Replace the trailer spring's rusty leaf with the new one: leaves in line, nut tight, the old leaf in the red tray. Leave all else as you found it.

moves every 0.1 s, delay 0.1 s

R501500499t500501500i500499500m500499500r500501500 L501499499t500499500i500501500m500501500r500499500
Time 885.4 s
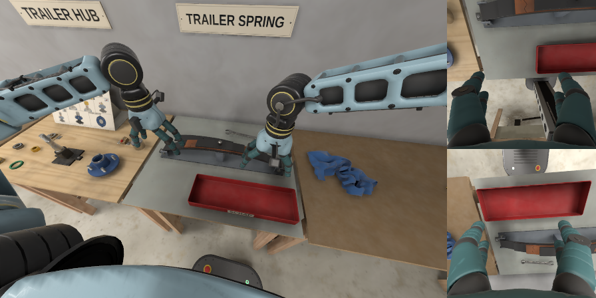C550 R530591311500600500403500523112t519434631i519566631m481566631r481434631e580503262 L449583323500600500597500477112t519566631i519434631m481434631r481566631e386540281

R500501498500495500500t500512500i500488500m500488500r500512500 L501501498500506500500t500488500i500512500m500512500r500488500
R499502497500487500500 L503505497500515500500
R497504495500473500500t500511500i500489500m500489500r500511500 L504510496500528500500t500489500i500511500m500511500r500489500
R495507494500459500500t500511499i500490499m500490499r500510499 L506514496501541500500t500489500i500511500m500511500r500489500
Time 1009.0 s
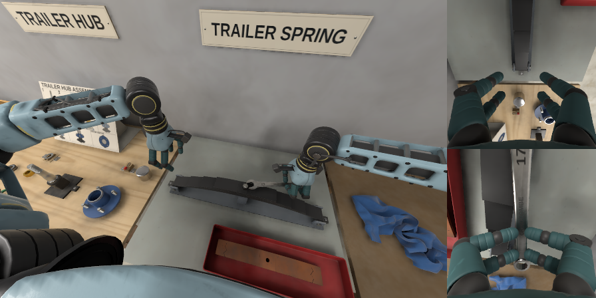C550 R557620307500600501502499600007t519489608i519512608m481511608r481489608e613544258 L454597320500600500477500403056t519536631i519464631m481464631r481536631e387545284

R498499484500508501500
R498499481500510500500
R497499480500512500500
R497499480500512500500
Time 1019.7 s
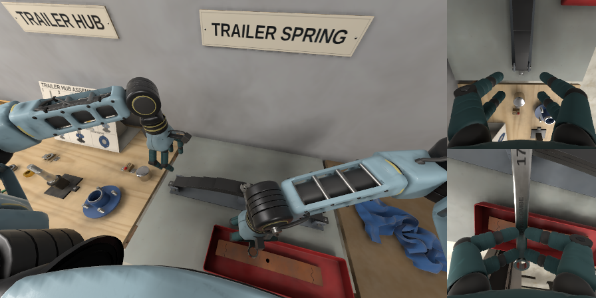C550 R518620270500600500600500501007t519489609i519512608m481511608r481489609e592548276 L454598320500600500477500403056t519536631i519464631m481464631r481536631e387545283

R497500501501501500500
R495500501501502500500
R494501501500502499500
R494501501500502499500
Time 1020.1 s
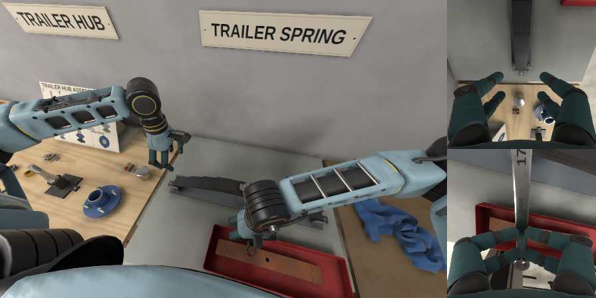C550 R518621271500600500600500500007t519489609i519512608m481511608r481489609e591549277 L454598320500600500477500403056t519536631i519464631m481464631r481536631e387545284

R495501501
R495501501500501500500
R495501501500501500500
hold
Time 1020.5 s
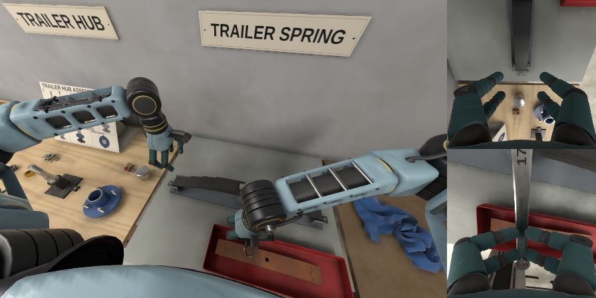C550 R516621271500600500600500497007t519489609i519512608m481512609r481489609e589549278 L454598321500600500477500403056t519536631i519464631m481464631r481536631e387545284

hold
R496500501
R498499501500499500500
R500499501500497500500
R502499501500496499500
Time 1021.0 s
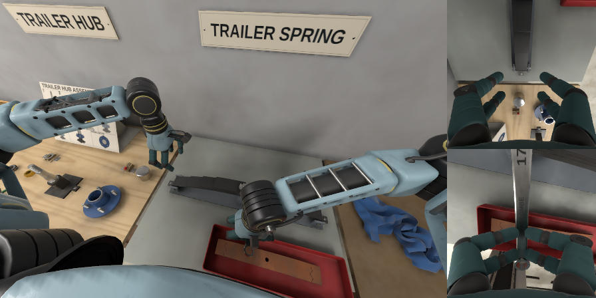C550 R516621271500600500600500497007t519489609i519512608m481512609r481489609e589549278 L454598321500600500477500403056t519536631i519464631m481464631r481536631e387545284

R504499501500495499500
R504499500
R502499499
R501499497
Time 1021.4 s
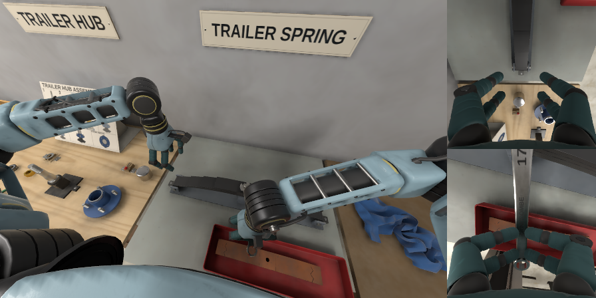C550 R518621271500600500600500500007t519489609i519512608m481511608r481489609e592549277 L454598321500600500477500403056t519536631i519464631m481464631r481536631e387545284

R501499496
hold
hold
hold
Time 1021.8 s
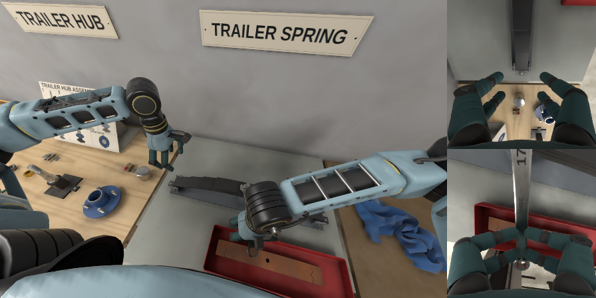C550 R518621270501600500600499501007t519489609i519512608m481511608r481489609e592548276 L454598320500600500477500403056t519536631i519464631m481464631r481536631e387545283

R501499493t500509493i500485487m500485484r500513489
R502499489500499501500t500508494i500486489m500486486r500512491
R504499485i500487489r500511491
R504499484t500507495i500488490m500487487r500510492
R504496486
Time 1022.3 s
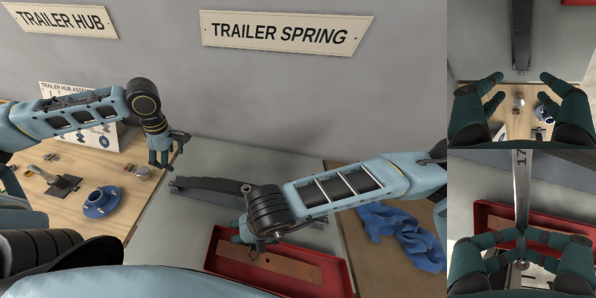C550 R519620268500600500600500501007t519489609i519512608m481511608r481489609e593548276 L454598320500600500477500403056t519536631i519464631m481464631r481536631e387545283

R503492489i500488491m500488488r500510493
R503484494i500490492m500489490
R504478501500498499500i500491494m500490492r500511492
R512481518500493499500t500508493i500492495m500491493r500511491
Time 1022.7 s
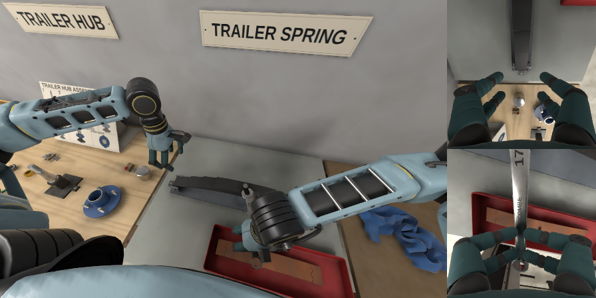C550 R520618264500600500600500502007t519488610i519510606m481510606r481488610e594547276 L454598320500600500477500403056t519536631i519464631m481464631r481536631e387545284

R520489536500488500500
R527495551500484500500i500492496m500491494
R531498558501482500500e523496481
R533498560501481500500
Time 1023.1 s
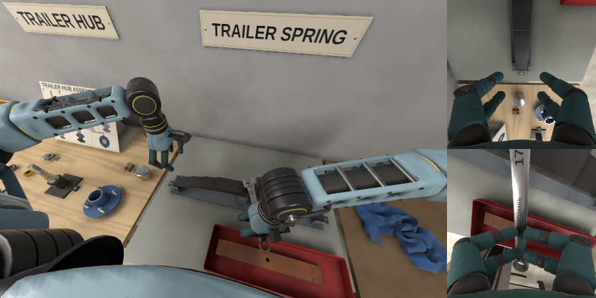C550 R525613275500600499599500513007t519488610i519510607m481510606r481488610e601545271 L454598320500600500477500403056t519536631i519464631m481464631r481536631e387545284

R533498561501481500500
R532498561501480500500
R532498561502480500500
R532499562502480500500
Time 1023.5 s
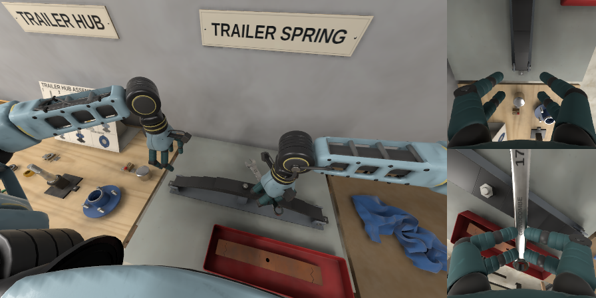C550 R536612297500600499593501536007t519488610i519511608m481510607r481488609e605545266 L454597320500600500477500403056t519536631i519464631m481464631r481536631e387545284

R533499562502481500500
R533499562501481499500
R532502560502480499500e485504514
R530514554502478500500t500508492e484507514
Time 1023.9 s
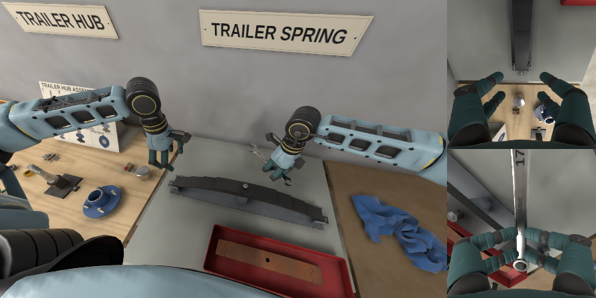C550 R547612319499600499582501557007t519488610i519511608m481511607r481488609e604546268 L454597320500600500477500403056t519536631i519464631m481464631r481536631e387545284

R527528546502476500500
R523543534502475500500
R519552524502476499500
R516557517502477499500
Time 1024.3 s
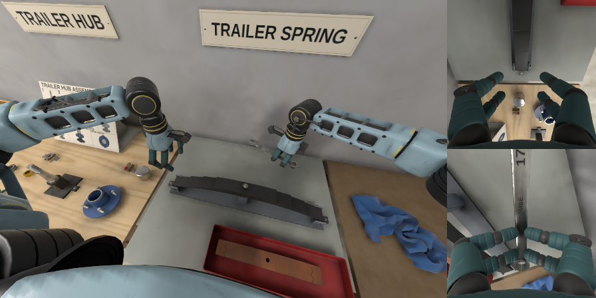C550 R557620336499600499563501578007t519488608i519512609m481511608r481489608e598550273 L454597320500600500477500403056t519536631i519464631m481464631r481536631e387545283

R513556514502479499500
R510548510501483500500t500507495i500489492r500509494
R506540506501489500500
R503531502501494500500
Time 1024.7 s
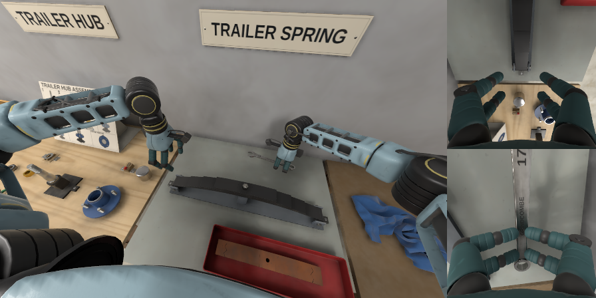C550 R562640342500600499541501591007t519489608i519512610m481512609r481489607e592560276 L454597320500600500477500403056t519536631i519464631m481464631r481536631e387545283

R501525500
R500517499
R500512499t500505497i500491494m500491493r500506497
R499506499t500502499i500497498m500497498r500502499
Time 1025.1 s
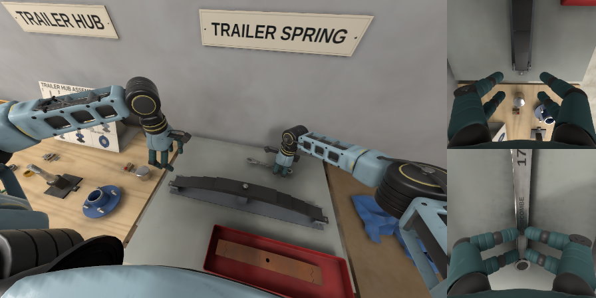C550 R563649343500600499536501593007t519489608i519512610m481512609r481489607e589566276 L454597320500600500477500403056t519536631i519464631m481464631r481536631e387545283

Rt500499500i500501500m500501500r500499500
Rt500497499i500504500m500504500r500497499
Rt500495499i500506500m500506500r500495499
Rt500492501i500511501m500509501r500492501
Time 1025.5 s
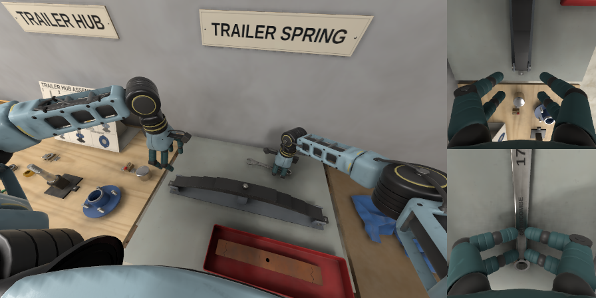C550 R563651343500600500536500593009t519488608i519513609m481512608r481488608e588567277 L454597320500600500477500403056t519536631i519464631m481464631r481536631e387545284

Ri500507500r500493501
Rt500496501i500504500r500495501
Rt500498501m500502500
hold
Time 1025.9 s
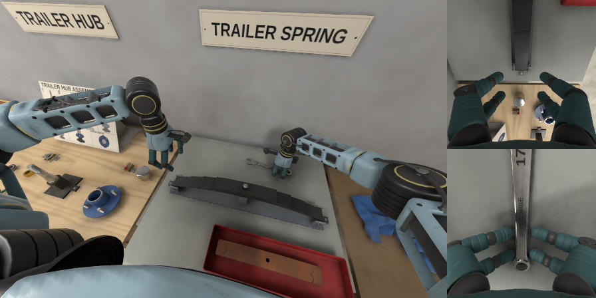C550 R563651343500600500536500593025t519480609i519521609m481520609r481481608e588567276 L454597320500600500477500403056t519536631i519464631m481464631r481536631e387545284

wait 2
R501487499
R501473498
R503461495
R506455490t500495501i500504501m500505501r500495502
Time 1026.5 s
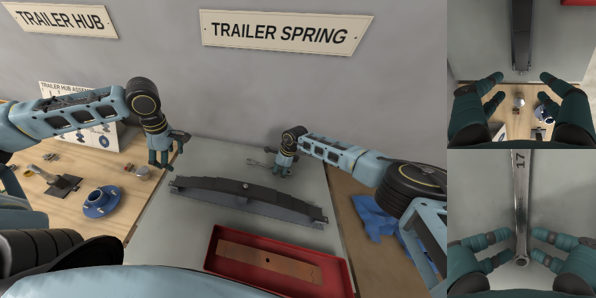C550 R563649343500600500536500593026t519479609i519521609m481521609r481480609e590565276 L454597320500600500477500403056t519536631i519464631m481464631r481536631e387545283

R513449482t500494501i500505501r500494502
R518442475t500495501
R522437470i500503501
R523436467m500501501
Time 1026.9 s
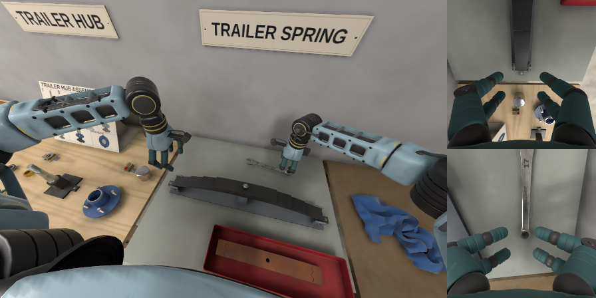C550 R566630338500600501536499593035t519474610i519525610m481525610r481475610e600555271 L454597320500600500477500403056t519536631i519464631m481464631r481536631e387545283

R522440469e528473470
R519447472e521476474
R515460479
R510473486
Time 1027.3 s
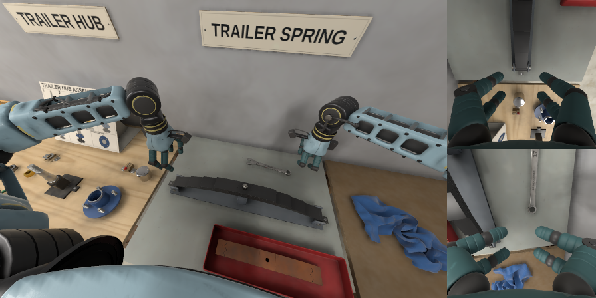C550 R573612329500600501536499593036t519474610i519526611m481526611r481474610e611546260 L454598320500600500477500403056t519536631i519464631m481464631r481536631e387545284

R505486492
R502494496
hold
hold
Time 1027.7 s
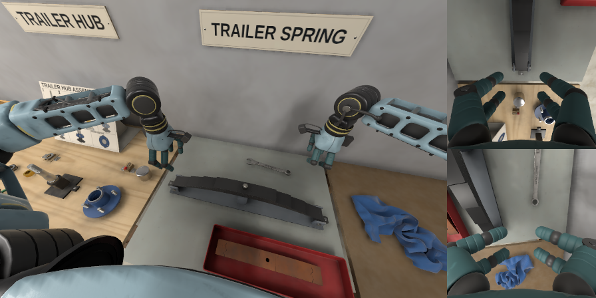C550 R576603324500600500536500593036t519474610i519526611m481526611r481474610e613543257 L454597320500600500477500403056t519536631i519464631m481464631r481536631e387545284

hold
hold
hold
hold
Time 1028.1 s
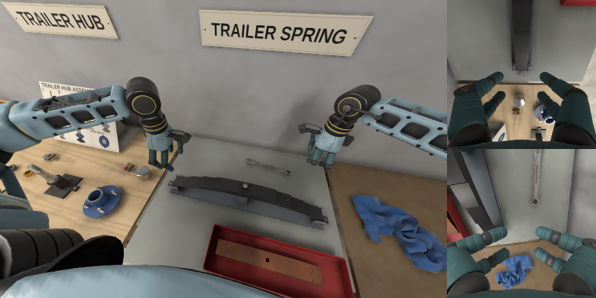C550 R576602324500600500536500593036t519474610i519526611m481526611r481474610e613543257 L454597320500600500477500403056t519536631i519464631m481464631r481536631e387545284

hold
hold
hold
hold
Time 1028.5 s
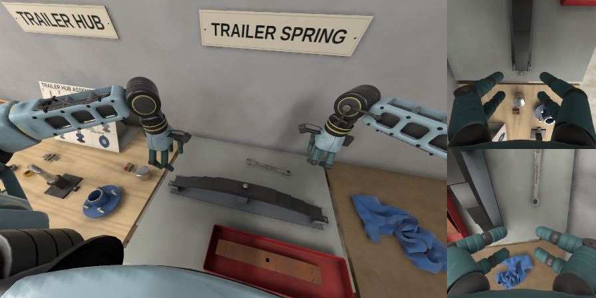C550 R576602324500600500536500593036t519474610i519526611m481526611r481474610e613543257 L454597320500600500477500403056t519536631i519464631m481464631r481536631e387545284

done
